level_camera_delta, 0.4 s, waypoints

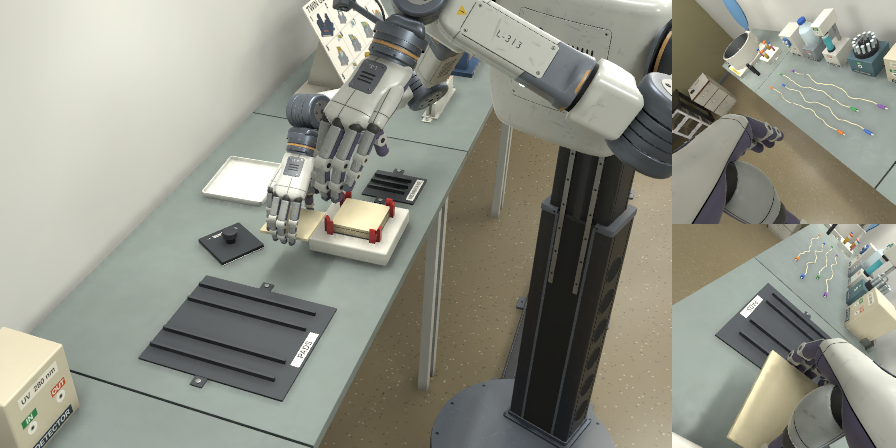R -87 939 1310, -2 100 -3, -33 -4 -94, 96, tips 15 -13 123, 21 100 124, 4 99 125, -12 100 121, -28 92 108. L 12 534 866, 0 100 0, 66 0 75, 96, tips 15 12 123, 21 -106 124, 4 -106 125, -13 -107 122, -28 -104 102. Base. Camera 1051, -1 58 81, 100 2 0

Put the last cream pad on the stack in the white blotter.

R606505577500502499486t499516504i500492501m500494500r500498500l500500500 L500500500500500500500
